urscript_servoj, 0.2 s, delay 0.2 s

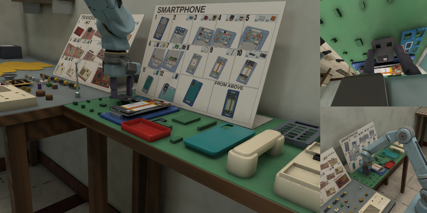R joints 19 35 29 102 -37 57 -85, 564 11 35, 0 -1 -100, 100 0 0, 44. Torso joints 388. Camera 104 -597 222, 70 66 -28, 69 -72 4
servoj([0.3356, 0.6051, 0.5128, 1.7861, -0.6524, 1.0002, -1.4765])
rq_move(99)
set_torso([0.388])

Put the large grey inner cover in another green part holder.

servoj([0.3305, 0.6178, 0.5062, 1.8048, -0.6533, 0.9546, -1.4480])
rq_move(118)
